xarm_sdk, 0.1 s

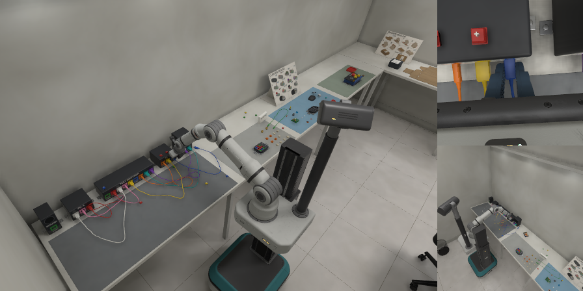R 50 -737 48, -2 -43 -91, -100 3 0, 15. Base. Camera 916 386 1419, -57 -48 -66, -68 73 6
arm.set_servo_cartesian([49.8, -737.3, 48.0, 179.8, -25.2, -91.5])
arm.set_gripper_position(114)
base.move(0.0, 0.0, 0.0)

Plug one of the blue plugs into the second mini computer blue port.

arm.set_servo_cartesian([49.8, -737.4, 48.8, 179.8, -25.2, -91.5])
arm.set_gripper_position(191)
base.move(0.1, 0.0, 0.0)
